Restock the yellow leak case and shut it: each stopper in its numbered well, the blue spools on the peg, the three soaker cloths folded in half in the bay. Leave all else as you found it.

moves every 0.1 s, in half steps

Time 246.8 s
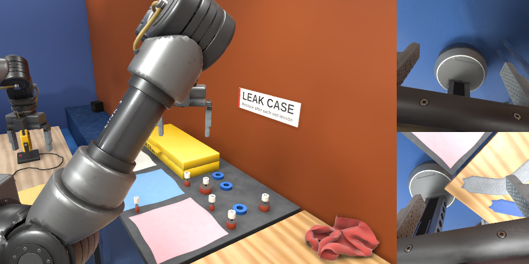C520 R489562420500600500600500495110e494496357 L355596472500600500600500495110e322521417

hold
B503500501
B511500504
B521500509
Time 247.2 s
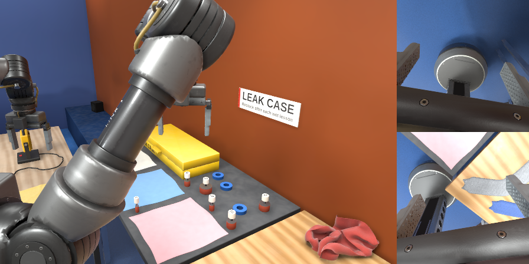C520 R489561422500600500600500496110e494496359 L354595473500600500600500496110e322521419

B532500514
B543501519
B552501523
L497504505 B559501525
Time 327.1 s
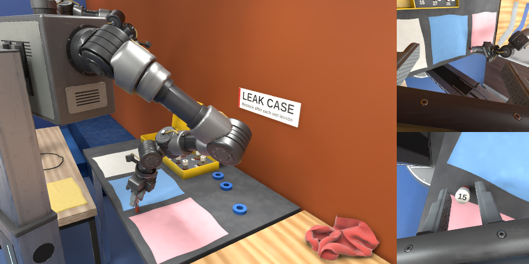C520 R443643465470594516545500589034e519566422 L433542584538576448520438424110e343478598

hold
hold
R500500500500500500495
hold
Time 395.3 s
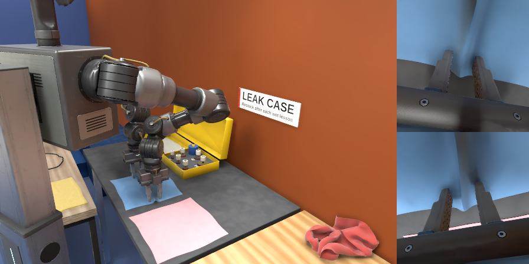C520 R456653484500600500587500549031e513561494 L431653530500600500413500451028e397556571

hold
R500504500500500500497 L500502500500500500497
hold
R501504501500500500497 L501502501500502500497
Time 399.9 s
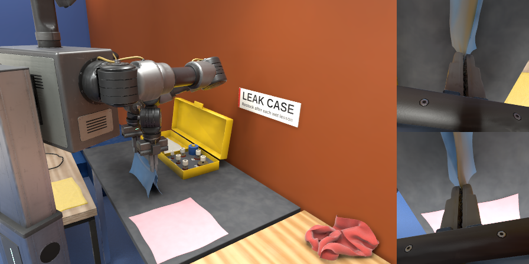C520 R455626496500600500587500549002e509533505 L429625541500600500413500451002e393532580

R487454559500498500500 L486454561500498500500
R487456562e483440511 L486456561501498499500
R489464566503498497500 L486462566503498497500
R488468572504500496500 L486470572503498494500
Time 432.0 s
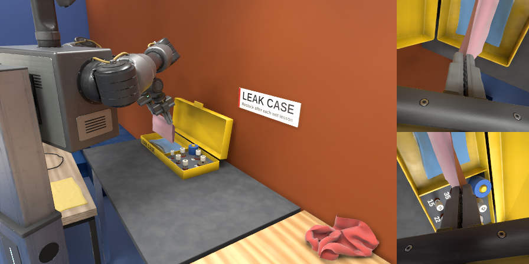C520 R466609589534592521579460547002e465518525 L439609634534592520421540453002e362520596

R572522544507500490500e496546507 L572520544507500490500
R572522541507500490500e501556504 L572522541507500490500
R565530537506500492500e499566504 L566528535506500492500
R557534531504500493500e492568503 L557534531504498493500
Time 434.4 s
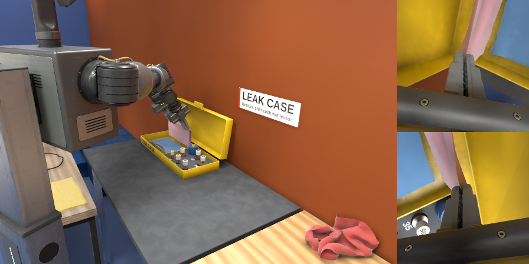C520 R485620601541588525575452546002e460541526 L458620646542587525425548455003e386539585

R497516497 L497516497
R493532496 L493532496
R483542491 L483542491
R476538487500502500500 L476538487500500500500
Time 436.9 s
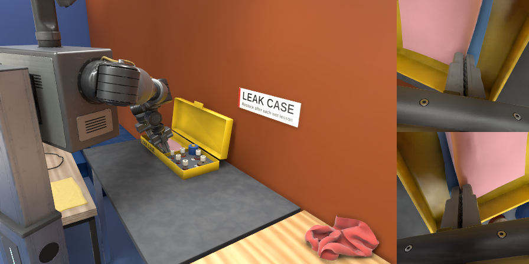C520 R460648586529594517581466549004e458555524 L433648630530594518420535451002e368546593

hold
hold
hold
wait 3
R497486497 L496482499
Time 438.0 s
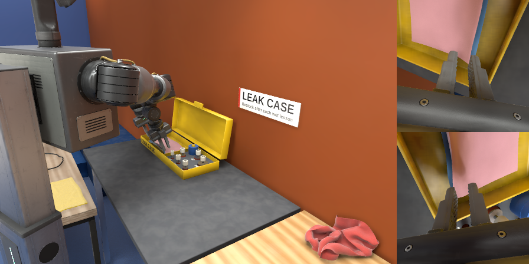C520 R458641585529594517580466548016e463550524 L431637629529594517419534452016e363538596

R486426483497500508500 L496404479503510506500e482420507
R497430472497502511500 L513420479511518503500e493434501
R506442460499502516500e572444487 L523444480516524499500e499450499
R509464469 L521472487513520499500e499476499
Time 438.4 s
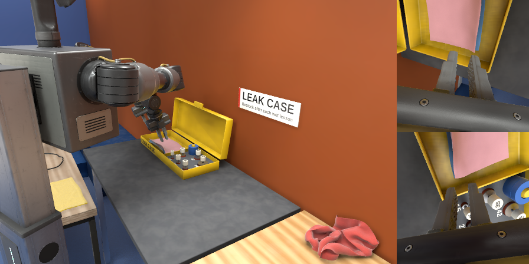C520 R457627580523596516583472548016e474540523 L432622625529593520414535463016e360525597

L511488494e501488499
hold
hold
hold
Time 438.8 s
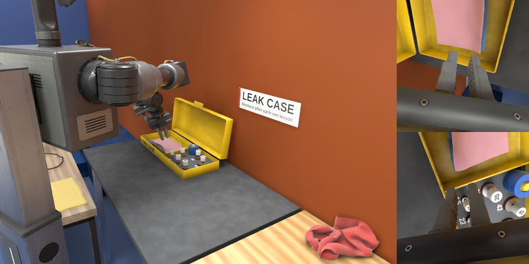C520 R457626578521596516584474548016e477537522 L433620624530593521413536467016e361524596

hold
hold
R503500497 L503500497
hold
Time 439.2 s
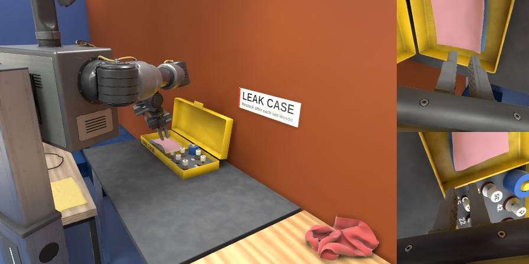C520 R458626578521597516584474548016e477537522 L434620624530593521413536467016e361524596

hold
R499500499
hold
hold
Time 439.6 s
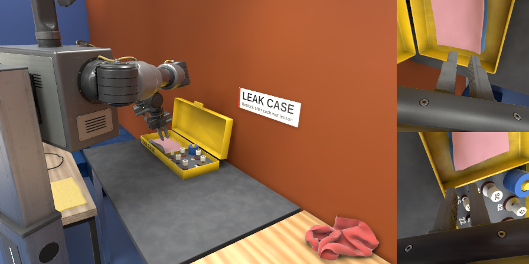C520 R458626578521597516584474548016e477537522 L434620624530593521413536467016e361524596

R514494475501502510540e545482483 L513482493508512497540e493500501
R524486448504506518540e591472463 L525468486518524496540e486496503
R537478429506508523540 L537456480524530493540
R534478427504506524540 L540456477524532493540
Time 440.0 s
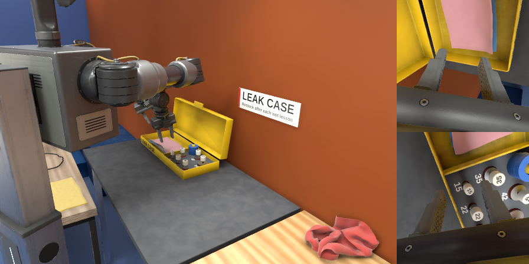C520 R462623568511598518588482545055e491534516 L439614622537589527410542486051e359523597

R535478428504506524540 L538456479524532493540
R533480431504506524540 L535458482523532494540
R534482432504506521534 L535458482523530494538
R535482431504506521500 L537458480523530494500
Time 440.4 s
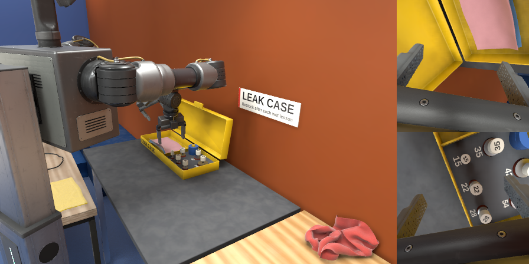C520 R469619555497598521591494541110e511534502 L446606618547583532412545512108e359518596

R541486431503504517500 L538458479524530493500
R547490434501504510500e562494424 L540458480525530494500
R550492436500504506500 L545462480527530496500
R550494439 L551466483528526500500e537478486
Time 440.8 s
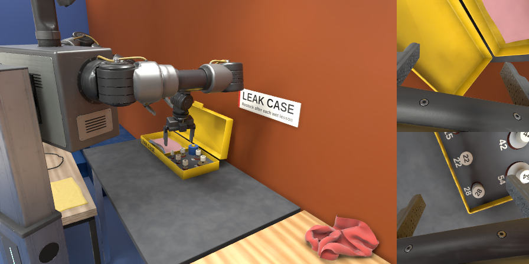C520 R478617542491597523593500538110e524534486 L454598614556575535418544538110e361514595

R552498439499502501500 L555470482530524501500e547478482
R555498436499502499500 L562468480531524500500
R557496435500504500500 L562468480533524501500
R554496438 L559468480531522500500e541498485
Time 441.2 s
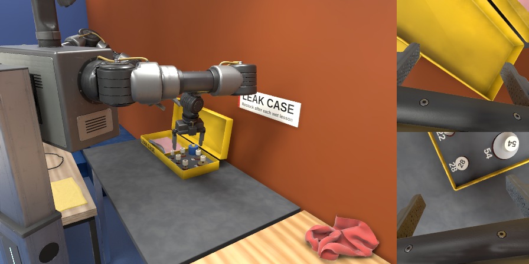C520 R489616529491597523593500536110e532533471 L466592610561568541426532559110e370511592

R552496439500502500500 L557468483531522500500e533504487
R552496439499502499500 L557470483531522500500e534504486
R554496438499504499500 L561470482533524501500
R554496438 L562468480533524501500
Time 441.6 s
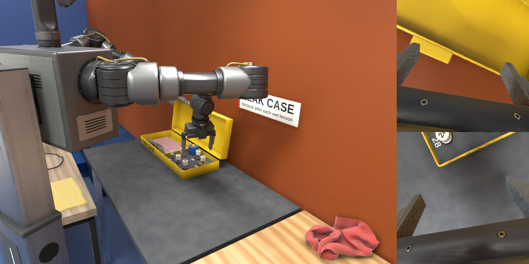C520 R499616517492597523594499534110e537533455 L478586607568559544436517575110e377511588

R550498442499502501500 L555470482528520500500
R543498452499502501500 L545474483525518500500
R534498463500502500500 L535478487520514500500
R526496472e504492459 L528484492517512500500e516504493
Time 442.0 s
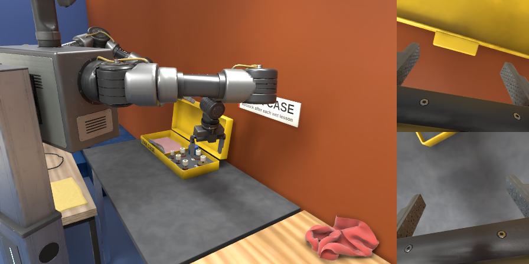C520 R507615508492597523594500533110e540533441 L487581604573552545445504584110e383509585

R518498479500502500500 L521488493511508500500e506512500
R511498486 L513494496506506500500e499514504
R506500492
L503498500
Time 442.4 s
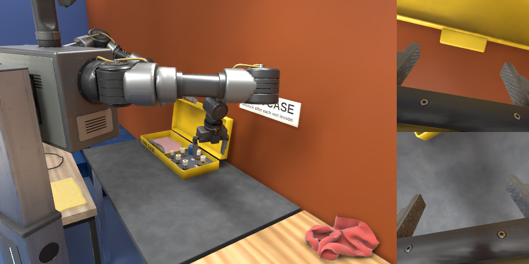C520 R509615505492597523594500533110e540532437 L489580603574550544448500586110e384511585

L500498500501500499500
hold
hold
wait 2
R499500501
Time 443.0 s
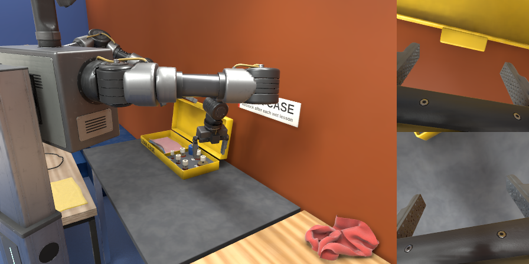C520 R510615505492597523595500533110e540532437 L489580603574550545448500586110e384511585

R497500503 L497500503
hold
hold
hold
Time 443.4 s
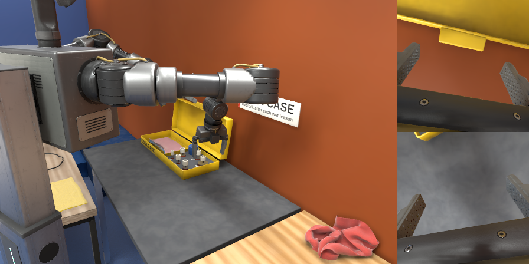C520 R509615506492597523595500533110e540532437 L489580603574550545448500586110e384511585

L513508507
L527518516
L541528524
L547530527
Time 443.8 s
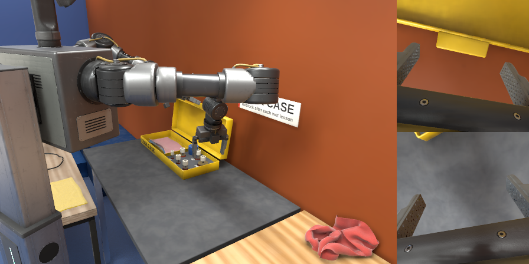C520 R509615506492597523595500533110e540532437 L495584606574550545448500586110e387515584

L545530526
L538526521
L527518516500500500500
L517510509
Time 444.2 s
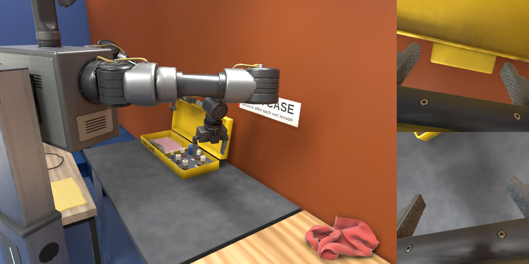C520 R509615506492597523595500533110e540532437 L502589611574550545448500586110e394522580

L507504504
hold
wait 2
L500498500500500500493
hold
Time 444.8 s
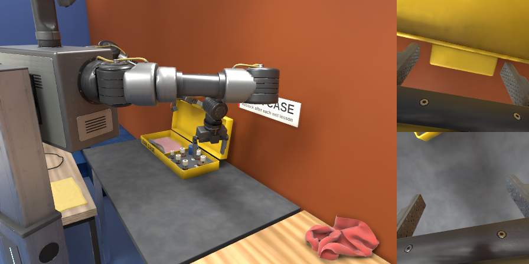C520 R509615506492597523595500533110e540532437 L502589611574550545448500586110e395523580

hold
L499500501500500500493
hold
L499500501500500500493
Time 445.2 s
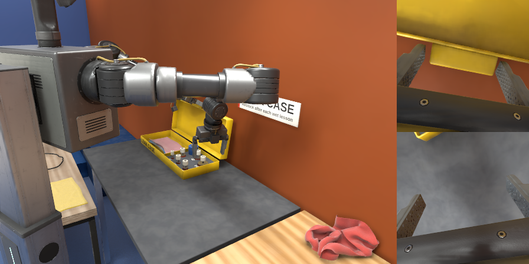C520 R509615506492597523595500533110e540532437 L503589611574550545449500586096e395523580

hold
L500500500500500500493
hold
L500500500500500500493
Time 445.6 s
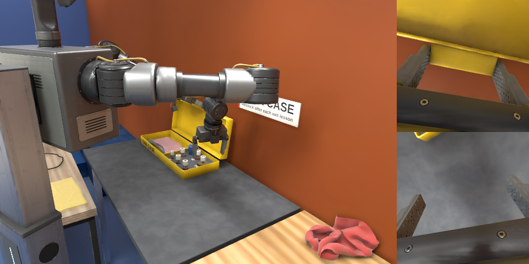C520 R509615506492597523595500533110e540532437 L503589611574550545449500586082e395523580

hold
hold
hold
L500500500500500500493
L500500500500500500504
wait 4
L493498496
L486498491499500501500
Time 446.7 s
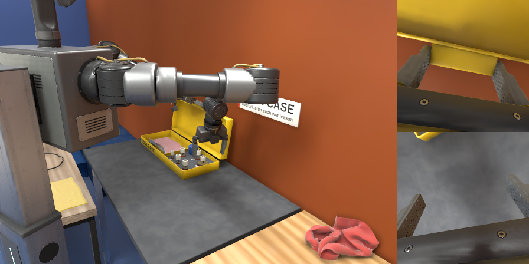C520 R509615506492597523595500533110e540532437 L502589611574550545448500586080e395523580

L477496486497500506500
L470496482494500508500
L462496476491502511500
L452498472491502514500
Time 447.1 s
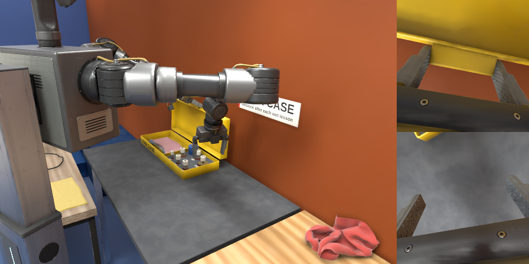C520 R509615506492597523595500533110e540532437 L497588608572554544448500585080e391519582

L445502467490500516500e476462510
L441506463490500516500e475462508
L436510462489500517500e475466508
L434516459487500518500e475470508
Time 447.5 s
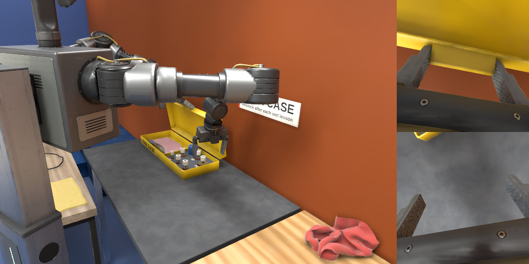C520 R509615506492597523595500533110e540532437 L486589601566563540448500586080e386513584

L435520460487500518500
L435524460489500520500
L436530462487500518500
L436534462487500518500
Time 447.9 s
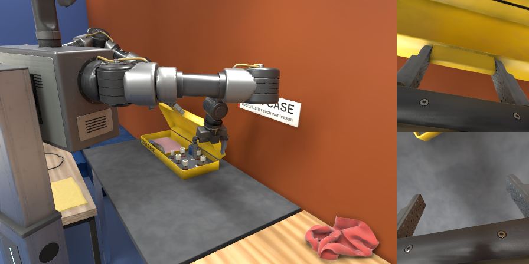C520 R509615506492597523595500533110e540532437 L474594593558573535448500585080e382509585

L438540463487502521500
L441542466489500520500
L443548466489500520500
L445552467487500518500
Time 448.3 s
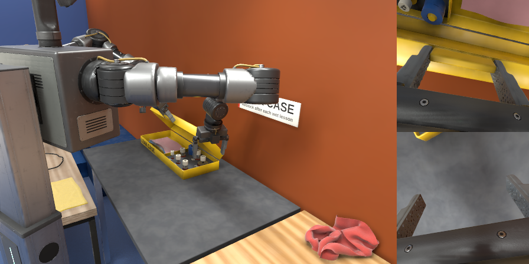C520 R510615506492597523595500533110e540532437 L462603587549582530448500585080e381511587

L449556469489502520500e506514500
L452558472489502520500
L458558474487500518500
L462560479487502518500
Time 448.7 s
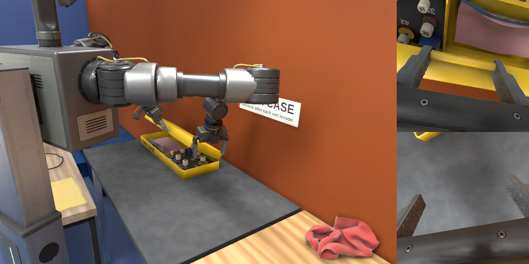C520 R509615506492597523595500533110e540532437 L454615581538589523448500585080e382515587

L468560482489502517500
L469562483490500516500
L475560486491500514500
L479556487493502510500
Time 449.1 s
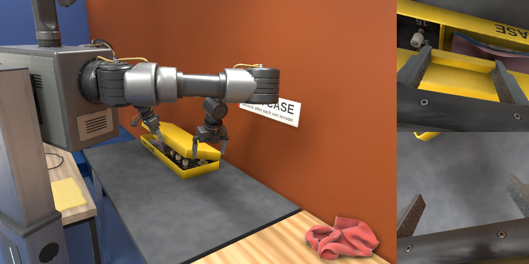C520 R509615506492597523595500533110e540532437 L449626578530594518448500585080e384523587

L483550491e497550506
L484548493497500503500e490552510
L489542494
L490536496
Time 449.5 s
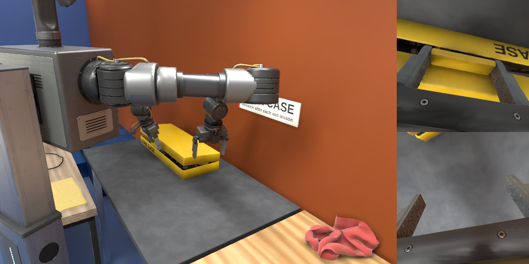C520 R509615506492597523595500533110e540532437 L447637577527595517448500585080e384532587

L492530497
L492524497
L492520497
L493516499
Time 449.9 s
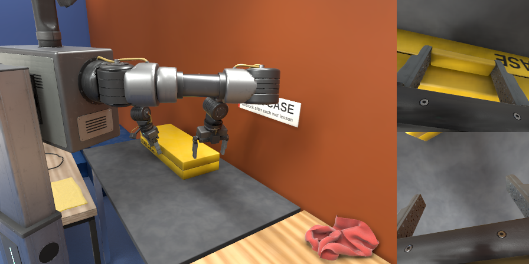C520 R510615506492597523595500533110e540532437 L446642577527595517448500585080e384536587

L494510497
hold
hold
L494508497499502501530
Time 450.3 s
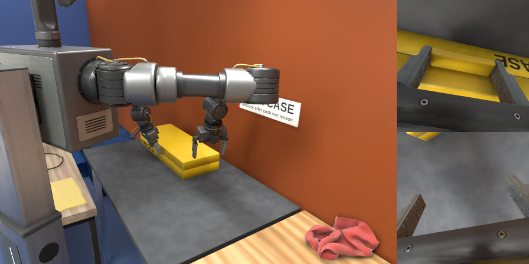C520 R509615506492597523595500533110e540532437 L446642577527595517448500585080e384537587

L493504499
hold
hold
hold
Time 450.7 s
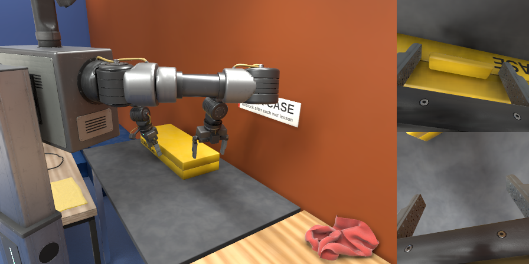C520 R509615506492597523595500533110e540532437 L445642576527595516448500586110e384537587

L501496499
L497482497
L492464494
L482442490
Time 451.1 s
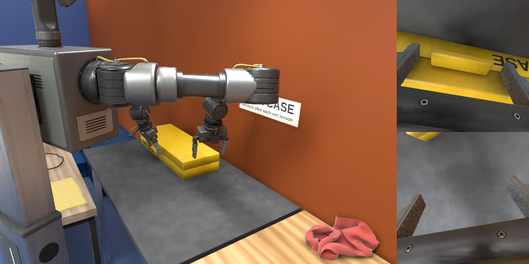C520 R509615506492597523595500533110e540532437 L445640576527595516449500586110e383534588

L470428487
L453418487e465428515
L441416489
L435422489
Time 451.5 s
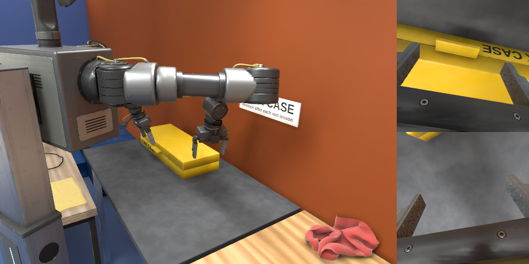C520 R509615506492597523595500533110e540532437 L438626574527595516449500586110e376521591

L438430489
L445442490
L455450491
L467462493
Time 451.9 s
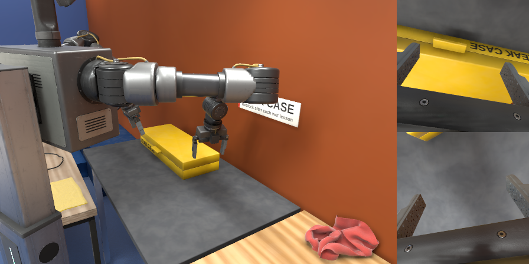C520 R509615506492597523595500533110e540532437 L426613572527595516449500586110e367511593

L476474496
L487488499
L494496500
hold
